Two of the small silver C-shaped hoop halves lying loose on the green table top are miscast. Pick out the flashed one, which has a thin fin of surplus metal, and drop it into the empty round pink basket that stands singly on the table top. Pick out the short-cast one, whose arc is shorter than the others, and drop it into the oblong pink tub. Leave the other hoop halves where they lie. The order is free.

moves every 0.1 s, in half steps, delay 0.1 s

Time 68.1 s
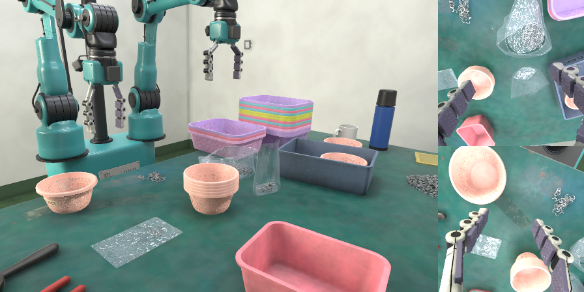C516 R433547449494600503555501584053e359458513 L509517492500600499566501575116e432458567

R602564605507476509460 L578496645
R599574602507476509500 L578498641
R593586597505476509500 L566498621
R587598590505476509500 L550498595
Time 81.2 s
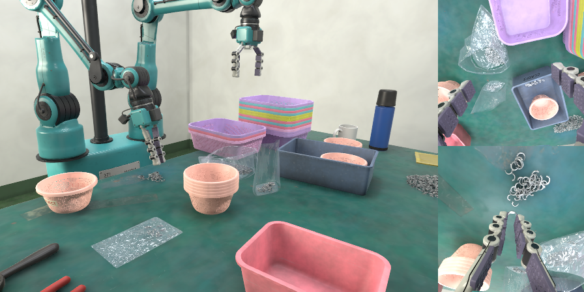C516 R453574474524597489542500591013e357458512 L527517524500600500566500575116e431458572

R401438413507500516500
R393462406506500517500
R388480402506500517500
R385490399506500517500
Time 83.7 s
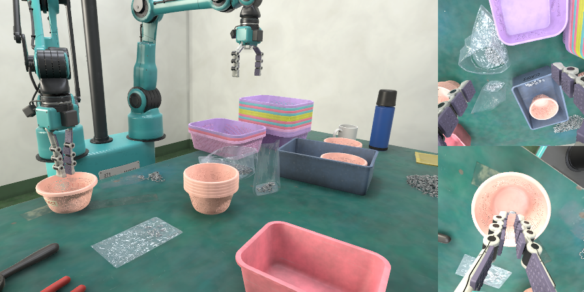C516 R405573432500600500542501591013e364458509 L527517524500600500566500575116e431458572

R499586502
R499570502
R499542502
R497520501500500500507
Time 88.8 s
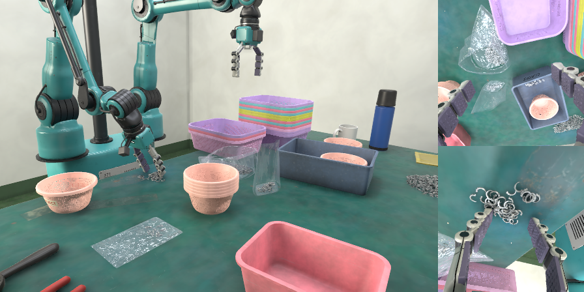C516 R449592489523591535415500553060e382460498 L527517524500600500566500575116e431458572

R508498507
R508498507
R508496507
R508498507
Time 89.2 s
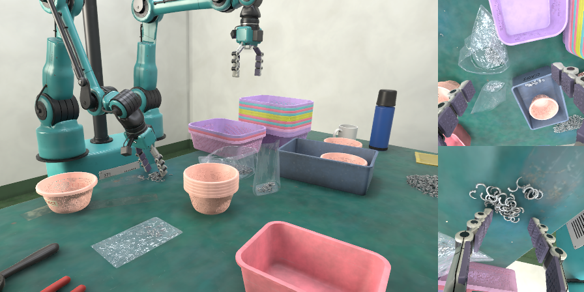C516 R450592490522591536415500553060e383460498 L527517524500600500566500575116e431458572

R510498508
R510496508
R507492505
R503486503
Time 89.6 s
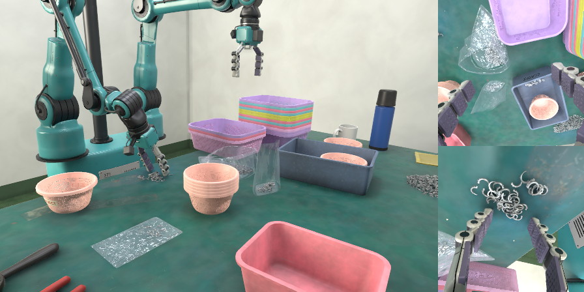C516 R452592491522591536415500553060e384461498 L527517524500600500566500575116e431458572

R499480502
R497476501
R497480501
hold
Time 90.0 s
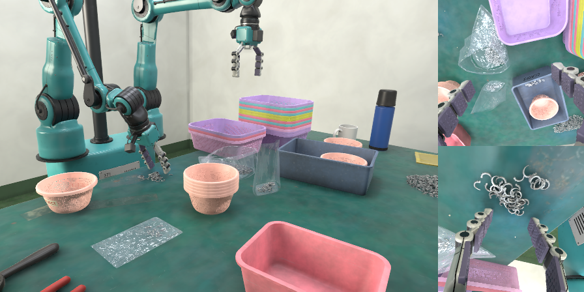C516 R452589492522591536415500553060e381460500 L527517524500600500566500575116e431458572

hold
hold
hold
R503496499495512502460
R508496497489528506460
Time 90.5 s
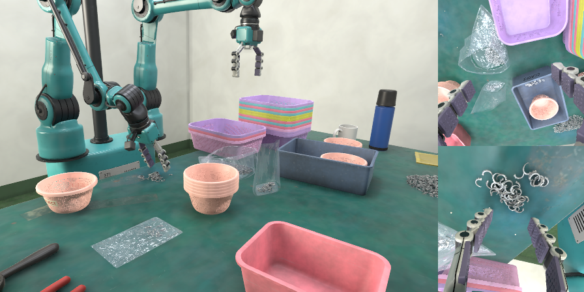C516 R452589492522591536415500553060e380459501 L527517524500600500566500575116e431458572

R516496493484550513460
R521496491479568520460
R525498491478580523467
R525500491478584528500
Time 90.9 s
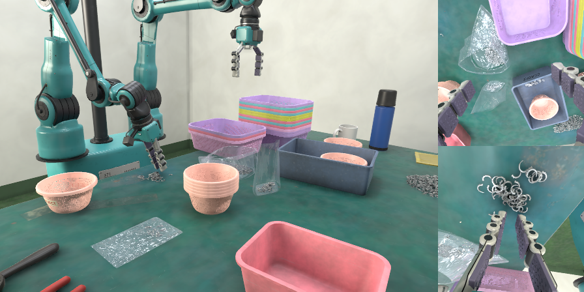C516 R455589490522595521433499575010e377459504 L527517524500600500566500575116e431458572

R525502491484584530500
R523504490487582532517
R520504493492572527500
R515502495494556521500
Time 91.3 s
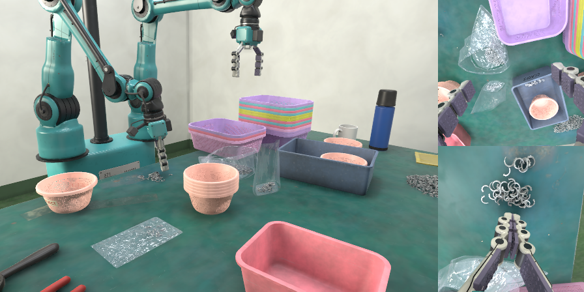C516 R459590489511599504474499597000e382460505 L527517524500600500566500575116e431458572

R508500497497536514500
hold
hold
hold
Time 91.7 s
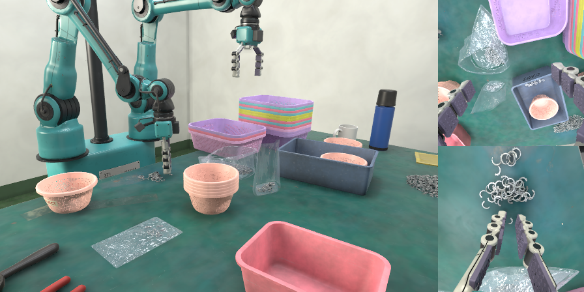C516 R461590488503600500494500600017e386461504 L527517524500600500566500575116e431458572

hold
R498498499500516500500
R500496500500534500500
R501496498500562500500
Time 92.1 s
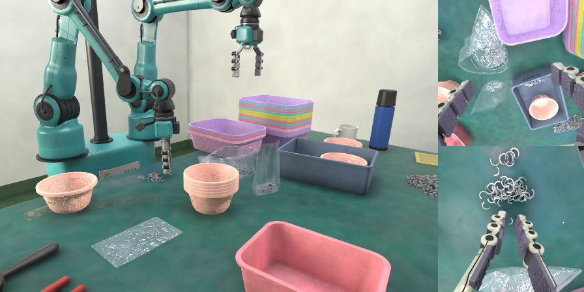C516 R461590488503600500501500600017e386461504 L527517524500600500566500575116e431458572

R503496499500584500500
R503496497500600500500
R503496497501606498500
R503498497499608497500
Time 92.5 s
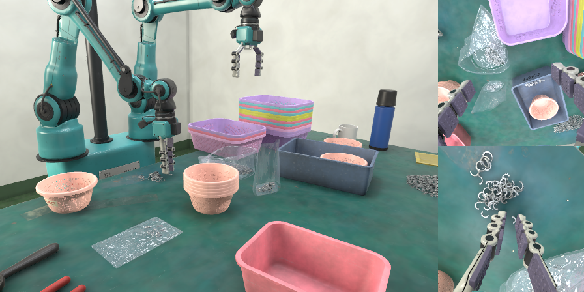C516 R462590488503600498549500587017e387461504 L527517524500600500566500575116e431458572

R501498496498610499500
R501500496500610500500
R501500496500610500500
R503502499501608498500
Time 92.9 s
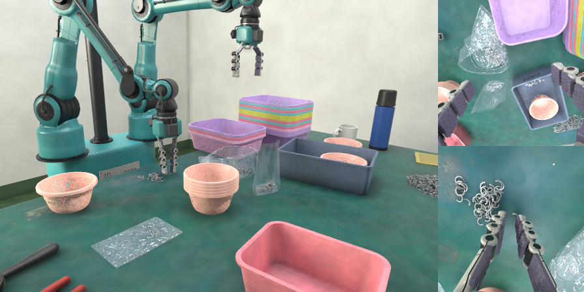C516 R462590487501600497590500543017e388461504 L527517524500600500566500575116e431458572

R503502499500604500500
R501502498500588500500
R501502498500568500500
R498500499500542500500
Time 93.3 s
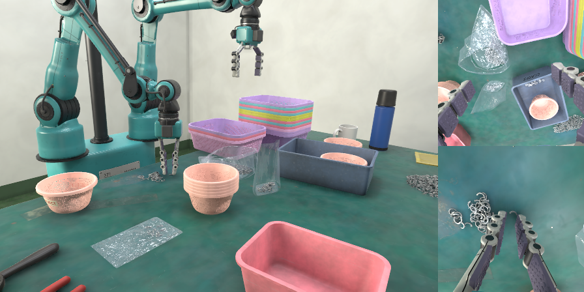C516 R463591487499600496600500492017e390462504 L527517524500600500566500575116e431458572

R498498499
hold
hold
hold
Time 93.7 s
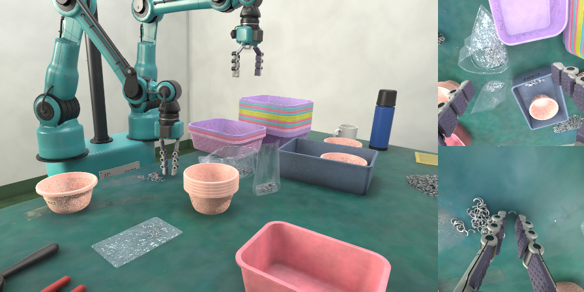C516 R463591487499600496599500483017e390462504 L527517524500600500566500575116e431458572

R499500502500498500500
R499502502500496500500
R499504502
R497506501
R498504499501498498500
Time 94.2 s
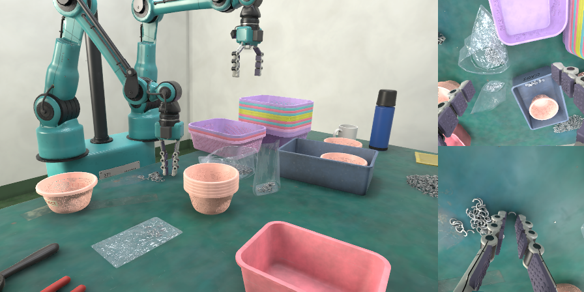C516 R463592487499600496599501485017e391462504 L527517524500600500566500575116e431458572

R498502499
R498500499
hold
hold
hold
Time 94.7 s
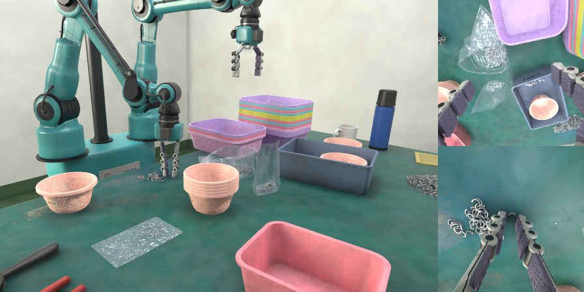C516 R463593487500600497599500485017e392462504 L527517524500600500566500575116e431458572

R497498501500500500496
hold
hold
R498498499500500500504
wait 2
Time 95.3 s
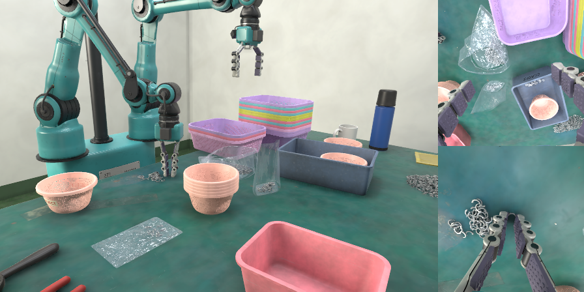C516 R463593487499600497599500485012e392462504 L527517525500600500566500575116e431458572

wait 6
R498502499
R498506499
hold
hold
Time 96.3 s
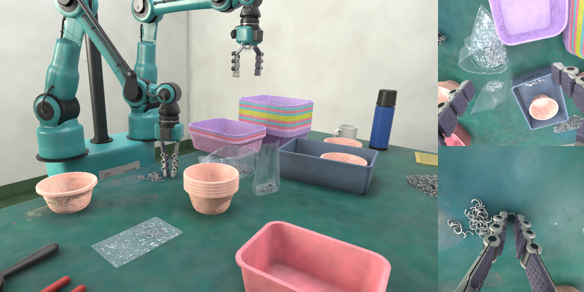C516 R463593487499600497599500485012e392462503 L527517525500600500566500575116e431458572

R496506499498500499500
hold
R496502499
R498500499
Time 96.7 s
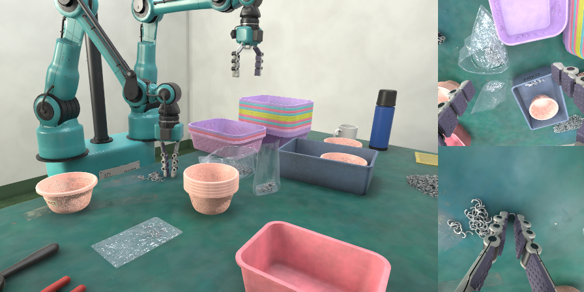C516 R463593487500600497599500485012e392462504 L527517525500600500566500575116e431458572

hold
R496498499
R496496499
R496496499
R498492499
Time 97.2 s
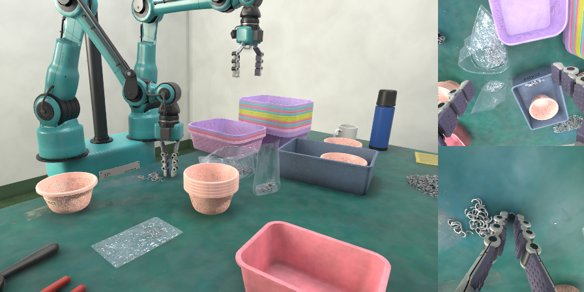C516 R463593487500600496599500485011e391462504 L527517525500600500566500575116e431458572

R497486501
R497476501
R497472501
R497476501
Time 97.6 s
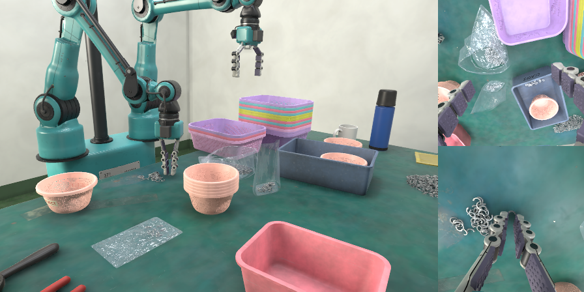C516 R463590487500600496599500485011e389461504 L527517524500600500566500575116e431458572

hold
hold
hold
hold
R496502499500510500506
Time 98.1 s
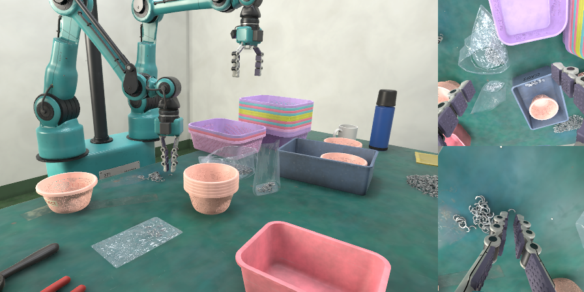C516 R463588487500600496599500485011e388461505 L527517524500600500566500575116e431458572

R496506499500516500500
R496510499500516500500
R498510499
R498510499
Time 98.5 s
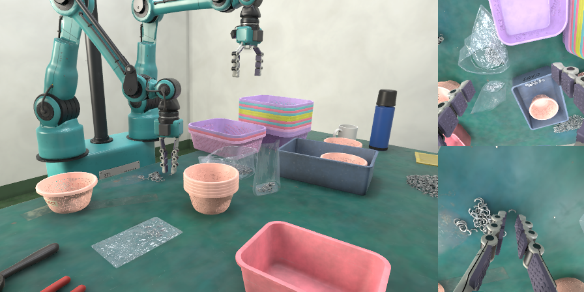C516 R463590487499600496598500478017e389461504 L527517524500600500566500575116e431458572

R497510501500502500500
R497508501
R497506501
R498504499
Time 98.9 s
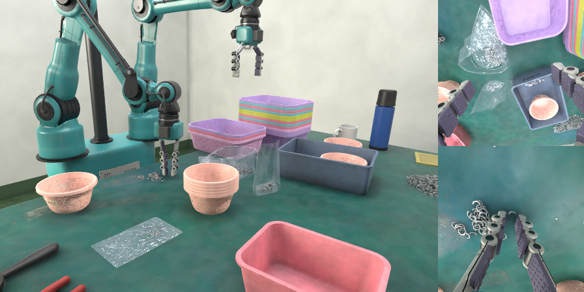C516 R463592487499600496597500477017e391462504 L527517524500600500566500575116e431458572

R498504499
hold
hold
hold
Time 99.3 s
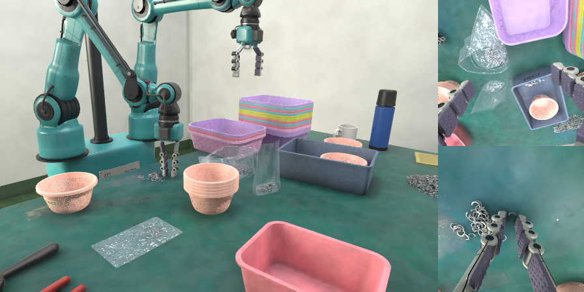C516 R463593487499600496597500477017e392462504 L527517524500600500566500575116e431458572

R497498501500500500494
R497498501500500500496
hold
hold
R498498499
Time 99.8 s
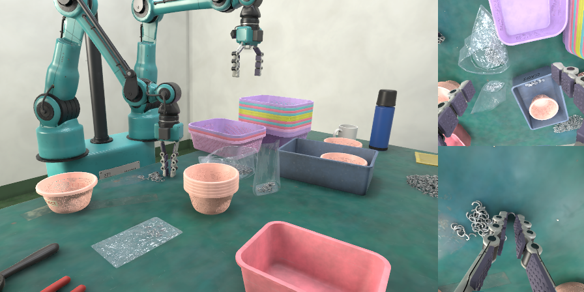C516 R463593487499600496597500477013e392462504 L527517525500600500566500575116e431458572

hold
hold
hold
hold
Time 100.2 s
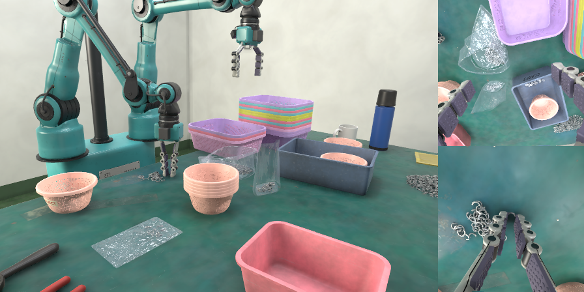C516 R463593487499600496597500477013e392462504 L527517525500600500566500575116e431458572

hold
hold
hold
hold
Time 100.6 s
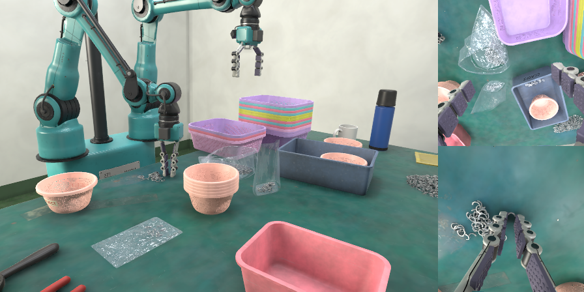C516 R463593487499600496597500477013e392462504 L527517525500600500566500575116e431458572

hold
hold
hold
hold
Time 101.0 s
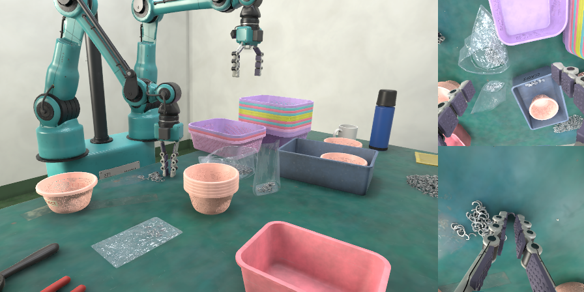C516 R463593487499600496597500477013e392462504 L527517524500600500566500575116e431458572

hold
hold
hold
hold
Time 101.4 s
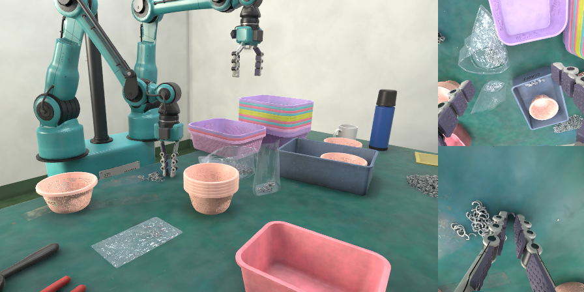C516 R463593487499600496597500477013e392462504 L527517524500600500566500575116e431458572

hold
R500500500
R500502500
hold
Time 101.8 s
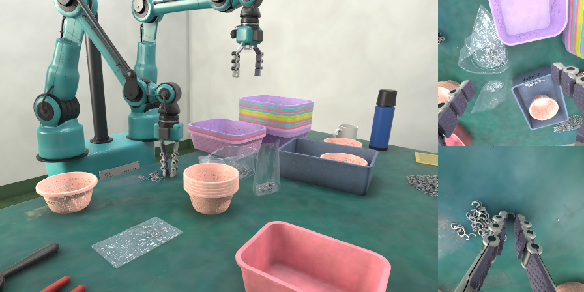C516 R463593487499600496597500477013e392462504 L527517525500600500566500575116e431458572

hold
hold
R497498501
R497496501
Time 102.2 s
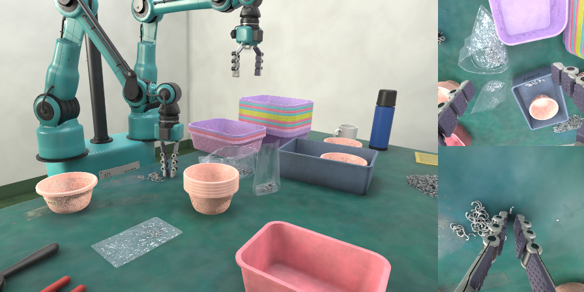C516 R463593487499600496597500477013e392462504 L527517524500600500566500575116e431458572

hold
R498494499
R498492499
R498488499
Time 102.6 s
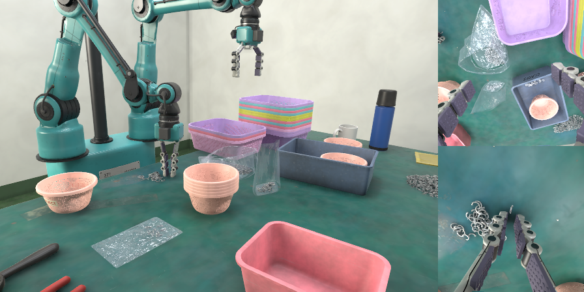C516 R463592487499600496597500477013e391462504 L527517524500600500566500575116e431458572

R497484501
R497478501
R497472501
hold
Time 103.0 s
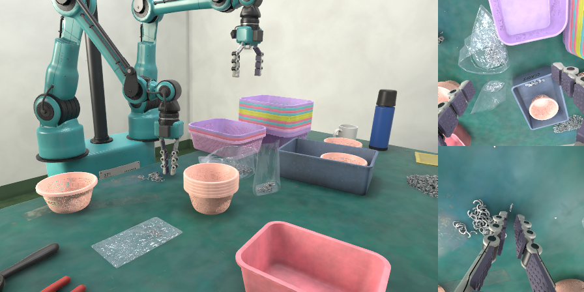C516 R463590487499600496597500477013e389461504 L527517524500600500566500575116e431458572

R498486499
hold
hold
hold
R499504514503508499500
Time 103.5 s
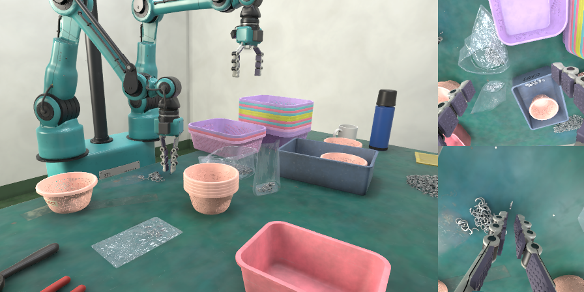C516 R463588487499600496597500477013e388461504 L527517524500600500566500575116e431458572

R498510527503514499500
R497518529503516499500
R498520521
R498518510503506499500
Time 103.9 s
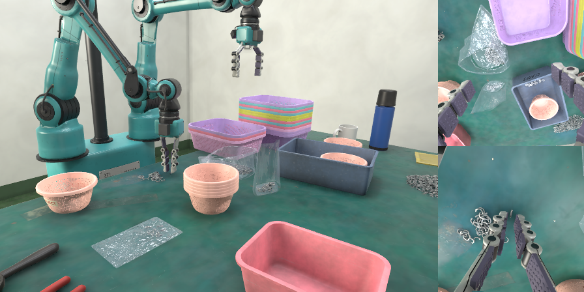C516 R463591491499600497595500470013e390462505 L527517525500600500566500575116e431458572

R499512504
hold
hold
hold
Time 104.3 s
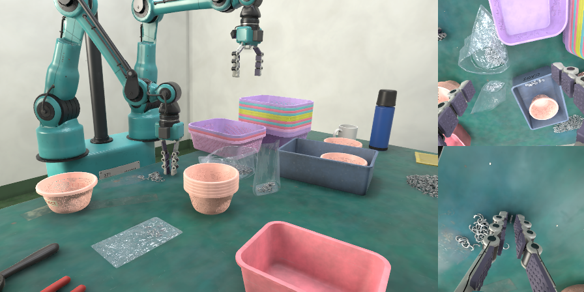C516 R463593491499600498595500469013e391462505 L527517525500600500566500575116e431458572

R498498499500500500487
hold
hold
R497498501
hold
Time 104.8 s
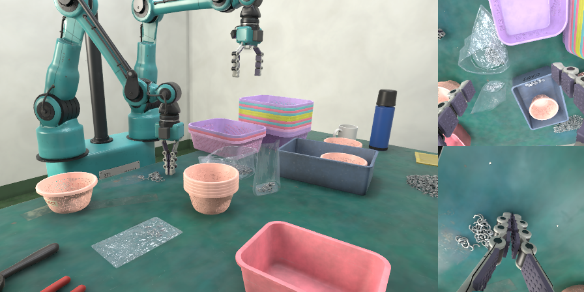C516 R463593491499600498595500469001e391462505 L527517524500600500566500575116e431458572

R497500501
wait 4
R498498499
R498494499
R498490499
R497482501
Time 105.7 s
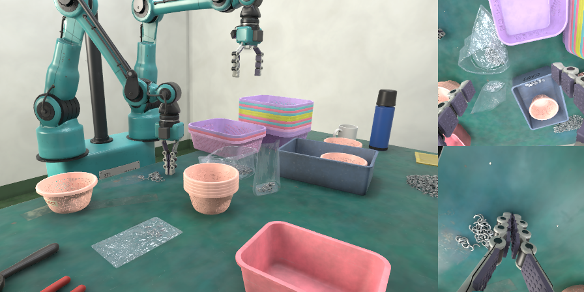C516 R463593491499600498595500469001e391462505 L527517524500600500566500575116e431458572

R497476501
R497472501
R498476499
hold
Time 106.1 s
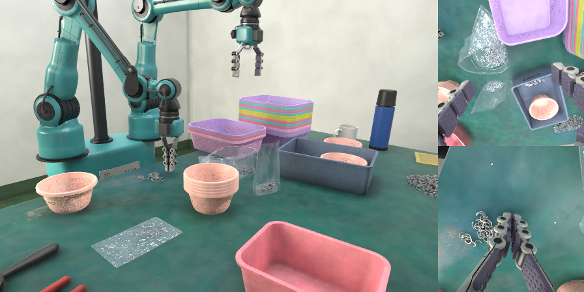C516 R463589491499600498595500469001e388461505 L527517525500600500566500575116e431458572

hold
hold
hold
R503474493496496500500
R507446483493490502500
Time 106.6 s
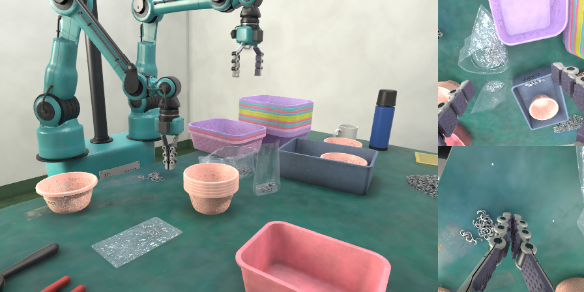C516 R463588491499600498595500469001e387461505 L527517524500600500566500575116e431458572

R514410469488482502500
R521384457486474503500
R532374435481470503500
R542380416480466503500
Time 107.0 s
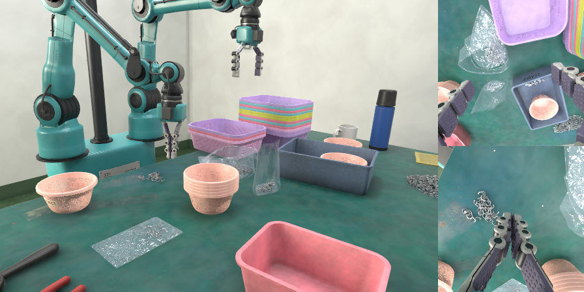C516 R466575486498600492598500479001e380459506 L527517525500600500566500575116e431458572

R554406392480466503500
R563434374478464500500
R569462364478466500500
R571480358479466498500
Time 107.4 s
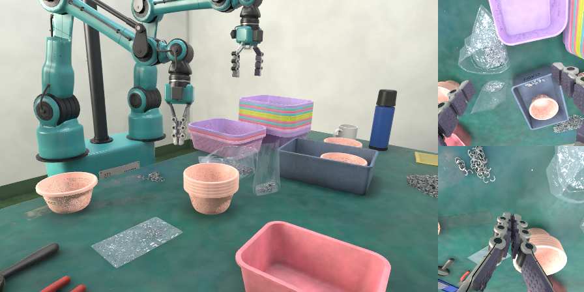C516 R476560466500598480600500501001e381459505 L527517524500600500566500575116e431458572

R575490355479468498500
R575494353480468496500
R575496353480468496500
R575498355479468494500
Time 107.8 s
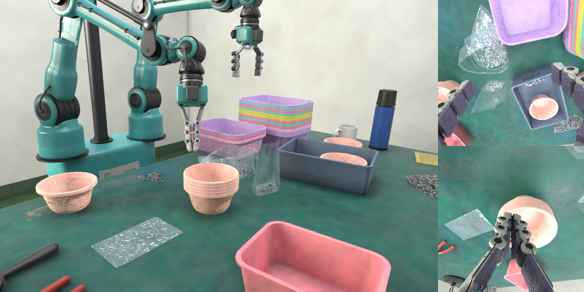C516 R488559443505596471598500518001e392463498 L527517524500600500566500575116e431458572

R575496355479468494500
R575496355480468492500
R575496355481468493500
R575496353481468493500
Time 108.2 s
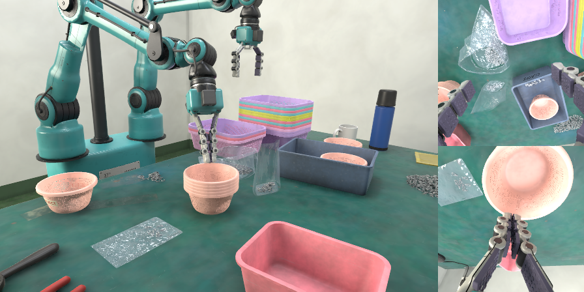C516 R501559421514592463594500535001e402469490 L527517524500600500566500575116e431458572

R575496353482468491500
R575496355480468490500
R575498355481468488500
R575498355481468488500
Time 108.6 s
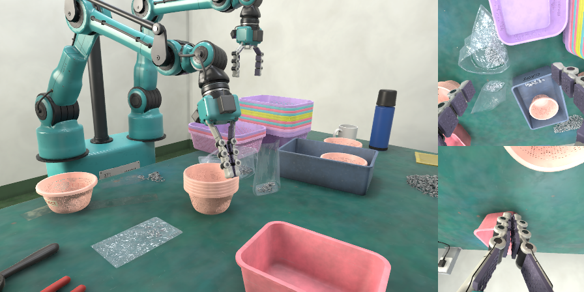C516 R513558397524587458586500551001e410477480 L527517524500600500566500575116e431458572

R575502355484470487500
R574510357484468487500
R572522361484468485500
R568534368484470485500
